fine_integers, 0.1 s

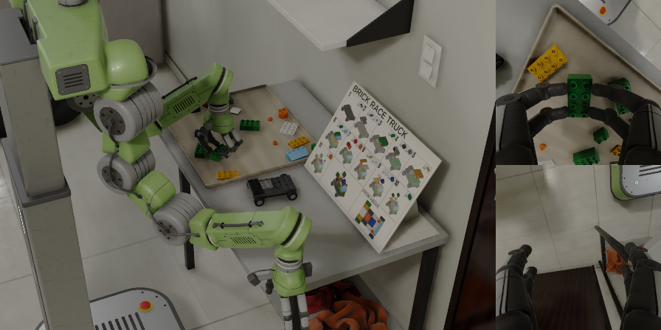R 311 -529 101, 0 0 -100, 14 99 0, 126, tips 18 -74 147, 18 74 147, -18 74 147, -18 -74 147. L 428 156 50, 0 0 -100, -55 84 0, 26, tips 18 22 130, 18 -20 130, -18 -20 130, -18 21 131. Base. Camera -258 -1593 1439, 32 73 -61, 91 -41 0
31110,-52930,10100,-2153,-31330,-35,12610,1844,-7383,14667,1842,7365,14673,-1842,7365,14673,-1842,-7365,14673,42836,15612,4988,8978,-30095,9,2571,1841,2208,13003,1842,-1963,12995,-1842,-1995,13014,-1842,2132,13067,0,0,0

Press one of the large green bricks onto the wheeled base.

31131,-52946,10077,-2152,-31325,-40,12610,1844,-7381,14668,1842,7362,14674,-1842,7362,14674,-1842,-7362,14674,44061,13354,5802,10429,-29622,6,1087,1842,1888,12857,1842,-1206,12680,-1842,-1249,12699,-1842,1295,12719,2,-5,-3
